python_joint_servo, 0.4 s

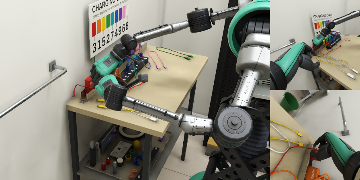R joints 71 -3 -83 46 67 -35 -39, 622 141 78, 46 -8 -88, 18 98 0, 12, tips 15 28 125, 15 65 125, 6 44 74, -10 40 66, -21 39 60. L joints -1 50 9 96 113 -62 -41, 456 300 162, 7 -62 -78, -78 45 -43, 14, tips 15 -27 125, 15 -68 126, 7 -43 74, -10 -41 66, -21 -39 60. Torso joints 309. Base. Camera 17 1188 744, 33 -80 -50, -91 -40 4
right.servo_j([1.241, -0.059, -1.444, 0.795, 1.161, -0.613, -0.683])
right.gripper.move(0.012)
right.move_thumb(0.015, 0.028, 0.125)
right.move_index(0.015, 0.065, 0.125)
right.move_middle(0.006, 0.044, 0.074)
right.move_ring(-0.010, 0.040, 0.066)
right.move_little(-0.021, 0.039, 0.060)
left.servo_j([-0.017, 0.881, 0.155, 1.678, 1.965, -1.078, -0.712])
left.gripper.move(0.014)
left.move_thumb(0.015, -0.027, 0.125)
left.move_index(0.015, -0.068, 0.126)
left.move_middle(0.007, -0.043, 0.074)
left.move_ring(-0.010, -0.041, 0.066)
left.move_little(-0.021, -0.039, 0.060)
torso.move(0.309)
base.move(0.000, 0.000, 0.000)

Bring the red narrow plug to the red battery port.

right.servo_j([1.208, -0.095, -1.437, 0.718, 1.179, -0.576, -0.744])
right.move_thumb(0.014, 0.028, 0.125)
right.move_index(0.014, 0.066, 0.126)
right.move_little(-0.021, 0.039, 0.061)
left.move_index(0.015, -0.067, 0.126)
